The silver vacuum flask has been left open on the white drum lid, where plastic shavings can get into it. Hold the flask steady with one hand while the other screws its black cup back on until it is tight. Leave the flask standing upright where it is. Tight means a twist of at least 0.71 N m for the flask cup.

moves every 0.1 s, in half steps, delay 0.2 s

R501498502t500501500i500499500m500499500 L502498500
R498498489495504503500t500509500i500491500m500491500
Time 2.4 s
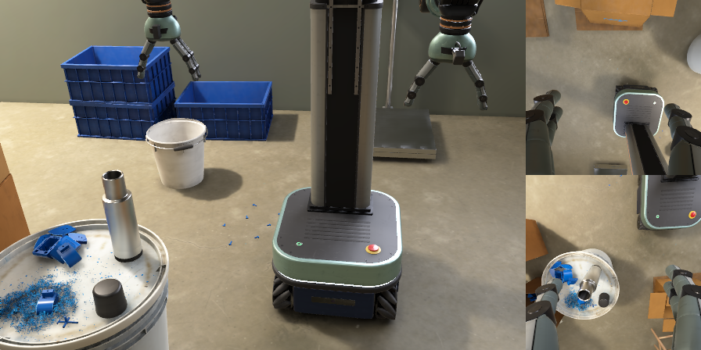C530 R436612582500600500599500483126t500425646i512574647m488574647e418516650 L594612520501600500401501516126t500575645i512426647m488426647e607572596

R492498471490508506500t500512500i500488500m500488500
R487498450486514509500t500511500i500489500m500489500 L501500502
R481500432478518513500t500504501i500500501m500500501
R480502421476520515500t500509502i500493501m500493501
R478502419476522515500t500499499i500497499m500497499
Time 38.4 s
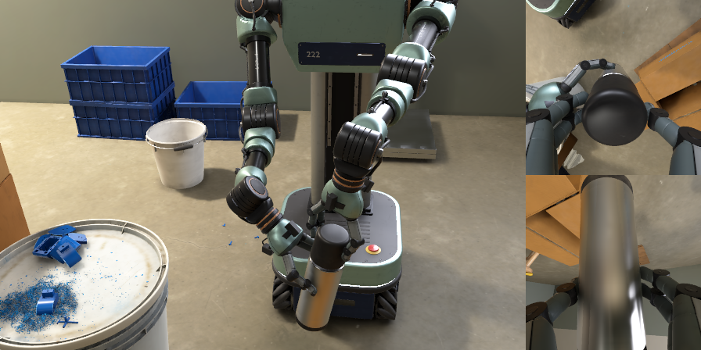C530 R525694478566565461551500586066t500454645i512538647m488537646e494647580 L530668474484598510550517415065t500543645i512461646m488462646e574605540

L503496505484578508500
L503496505486574507500
L503496505488566505500
L503496505493540504500
hold
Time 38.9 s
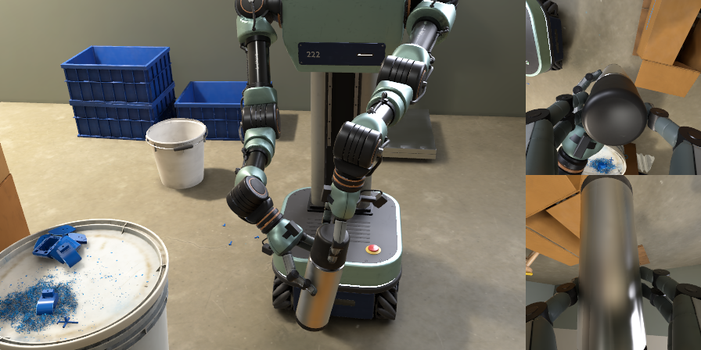C530 R525694478566564461551500586066t500454645i512538647m488537646e494647580 L530668474484598510483507402065t500543645i512462646m488462646e574606541

hold
hold
Lt500485499i500512499m500511499
Lt500501500i500501500m500501500
Lt500502500i500499500m500499500
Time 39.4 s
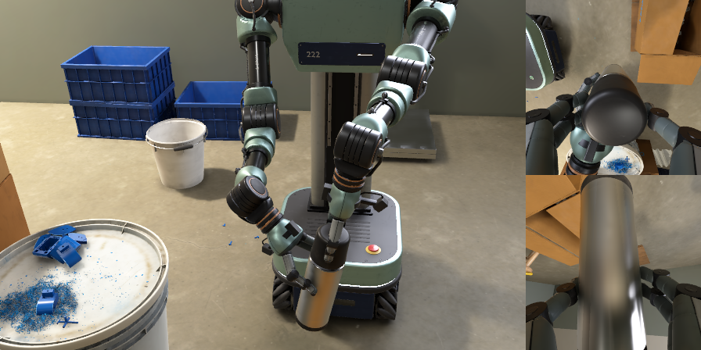C530 R525694478566564461551500586066t500454645i512538647m488537646e494647580 L531668474484598510478506403065t500543645i512461646m488462646e574607541

Lt500502500i500497500m500497500
Lt500503500i500496500m500496500
Lt500506500i500492500m500492500
Lt500504500
Lt500501500
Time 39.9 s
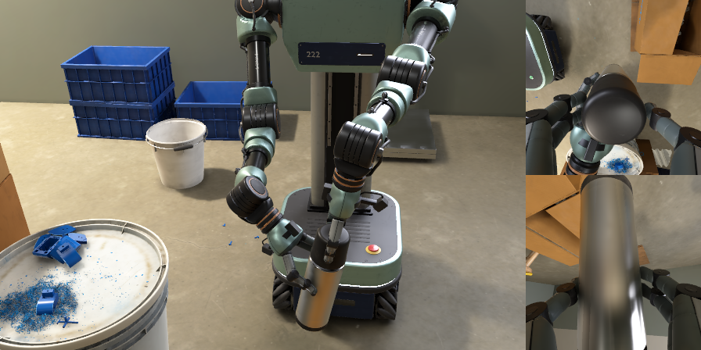C530 R525694478566565461551500586066t500454645i512538647m488537646e494647580 L530668474484598510478506403072t500547646i512457647m488458647e574607541

Li500499500m500498500
hold
L503498505502484499500
L501498504507452496500
L501496504512424493500
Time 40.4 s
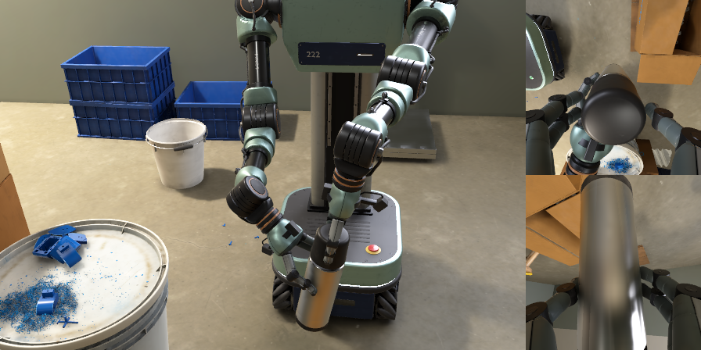C530 R525694478566565461551500586066t500454645i512538647m488537646e494647580 L530668474484598510482507402080t500550646i512452647m488452647e574607541

L501496504517404490500
L501496504519394490500
L501496504519392490500
L501496504519394490500
L501496502519392488500
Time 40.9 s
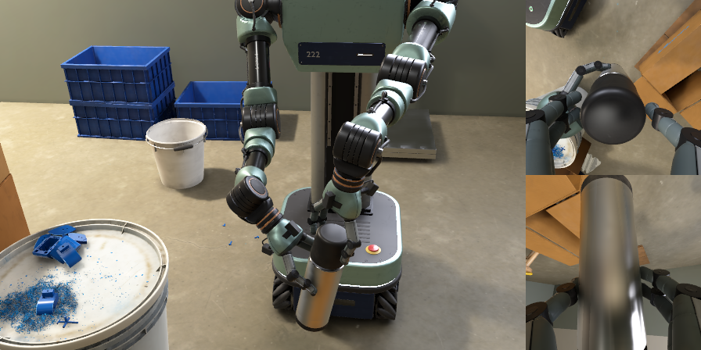C530 R525694478566565461551500586066t500454645i512538647m488537646e494647580 L530668474484598510563518425080t500549646i512452647m488452647e574606540

L503496503517398490500
L503496505514408491500
R500494502500500502500 L503498507512426493500
L501496504510442494500
L503496505507462496500
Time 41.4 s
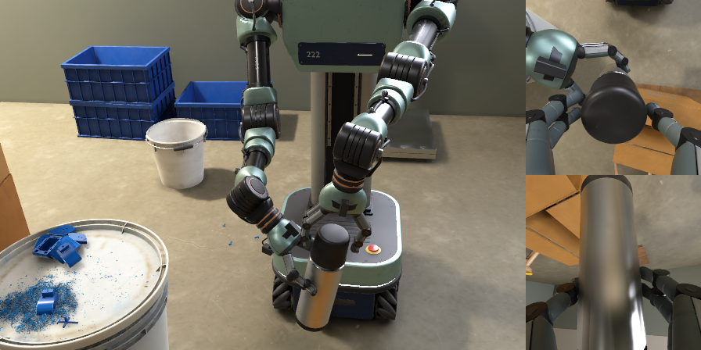C530 R525694478565565461551500586066t500454645i512538647m488537646e494647580 L530668473484598510599516503080t500549646i512452647m488452647e574604540

L503496505502484499500
hold
hold
L503496507500500500500
hold
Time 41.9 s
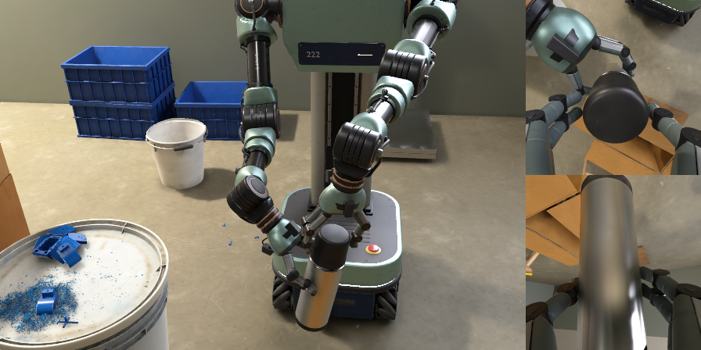C530 R525694478565565461551500586066t500454645i512538647m488537646e494647580 L530668473484598509597514521080t500549646i512452647m488452647e574603539

hold
hold
Lt500495500i500504500m500504500
Lt500488500i500512500m500512500
hold
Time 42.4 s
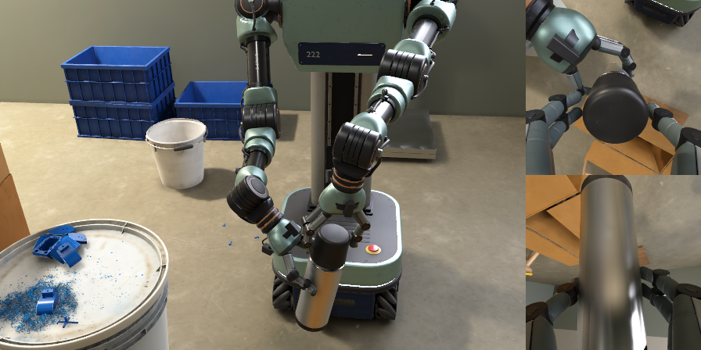C530 R525694478565565461551501586066t500454645i512538647m488537646e494647580 L530668473484598510597513521079t500549646i512453647m488452647e574603539

Lt500503500i500512500m500512500
Lt500498500i500503500m500501500
Lt500485498i500509499m500507499
Lt500472495i500514497m500513497
Lt500472495i500518497m500516497
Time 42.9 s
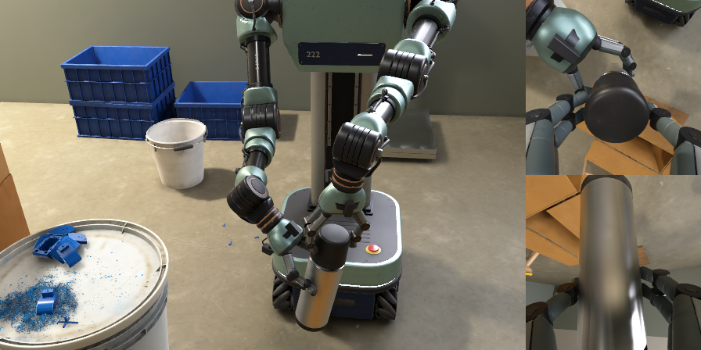C530 R525694478565565461551501586066t500454645i512538647m488537646e494647580 L530668473484598510597514521067t500545646i512460647m488461647e574603539

Lt500471494i500523496m500521496
Li500524496
hold
hold
hold
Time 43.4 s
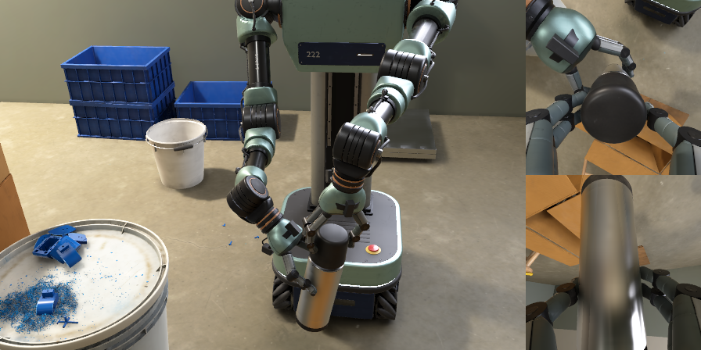C530 R525694478565565461551500586066t500454645i512538647m488537646e494647580 L530668473484598510597513521065t500543645i512460647m488461647e574603539

hold
L503494507
hold
L503496507
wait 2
L503496507498514501500
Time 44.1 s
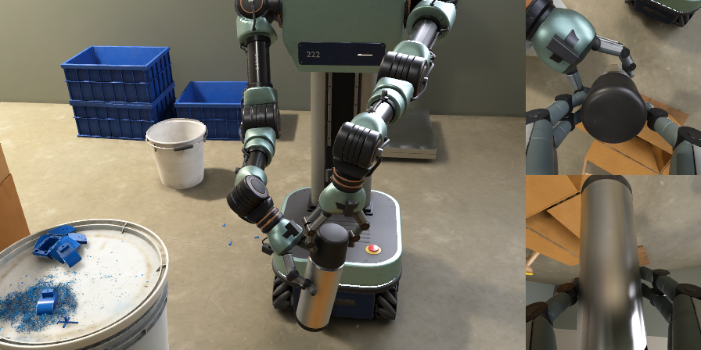C530 R525694478565565461551501586066t500454645i512538647m488537646e494647580 L530668474484598510597514521065t500543645i512460647m488461647e574604540

L503496507495528503500
L503496507493532503500
L503496505493534504500
L503496507495534505500
L503494505495532503500
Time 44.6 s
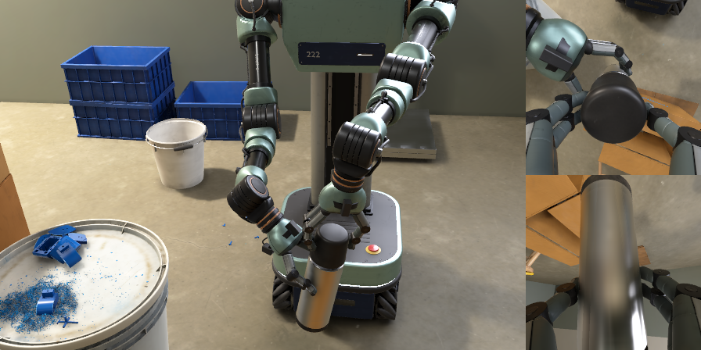C530 R525694478565565460552501586066t500454645i512538647m488537647e494647581 L530668474484598509599516500065t500543645i512460647m488461647e574606540

R501494504500496498500t500528495i500479496m500476494 L501494504495526503500
L501494506495518503500
R500494502500498502500 L503496507500494500500
L503496505502490499500
hold
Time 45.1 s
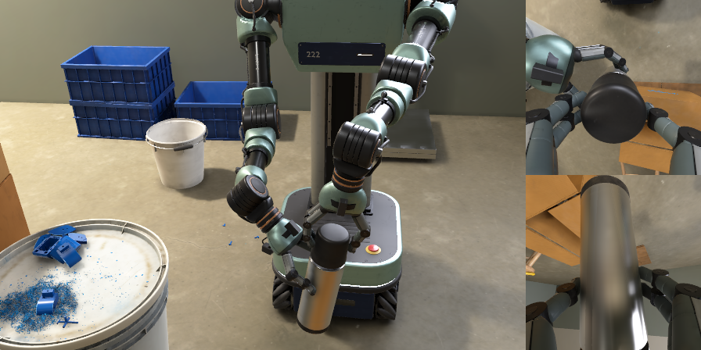C530 R525694478564565460553501585065t500455645i512537646m488538647e495648581 L530668474484598509598517487065t500543645i512460647m488461647e574607541

R500494502
hold
L503496505500504502500
L503496505498512501500
L503496507497518503500
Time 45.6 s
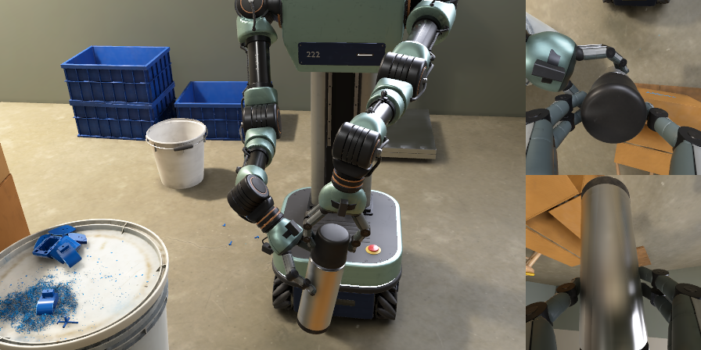C530 R525694478564565460552501586065t500455645i512537646m488538647e494647580 L530668474485598510598516487065t500543645i512460647m488461646e574604540

L503496507497520503500
L503496507498518501500
hold
R501494504500494498500
hold
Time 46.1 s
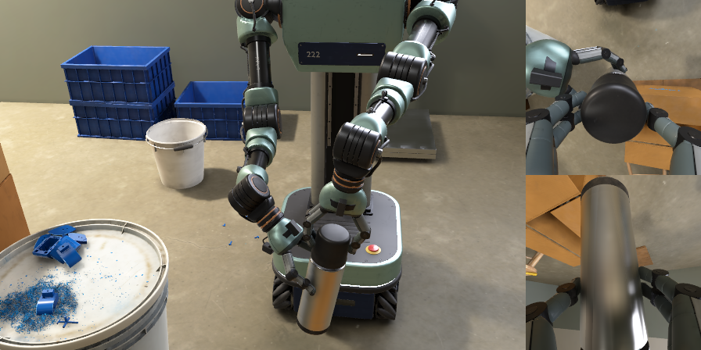C530 R525694478564565459553501585065t500455645i512536647m488538647e495648581 L530668474485598510596517476065t500543645i512460647m488461646e574604540

R500494502
hold
hold
L503496507497512503500
L503496507497516503500
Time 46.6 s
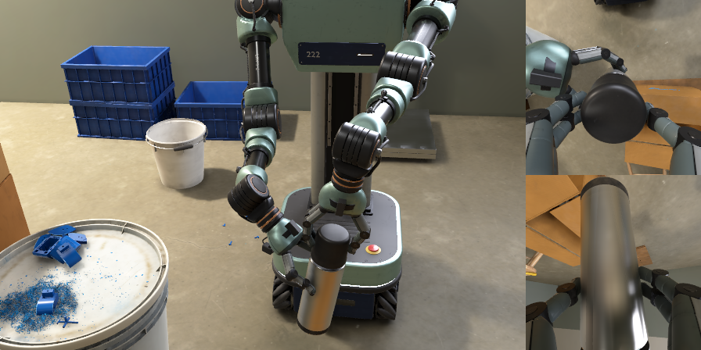C530 R525694478564565459553501585065t500455645i512536647m488538647e495648581 L530668474485598510596517476065t500543645i512460647m488461646e574604540

hold
hold
hold
Lt500485499i500512499m500511499
Lt500499500i500500501m500501500
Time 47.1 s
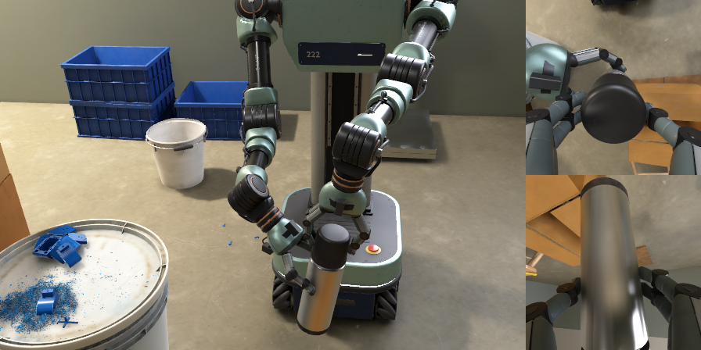C530 R525694478564565459553501585065t500455645i512536647m488538647e495648581 L530668474485598510594517472065t500543645i512460647m488461646e574605540

Lt500502500i500499500m500499500
Lt500503500i500497500m500497500
Lt500503500i500497500m500496500
Lt500507500i500492500m500491500
Lt500508500i500490499m500489500
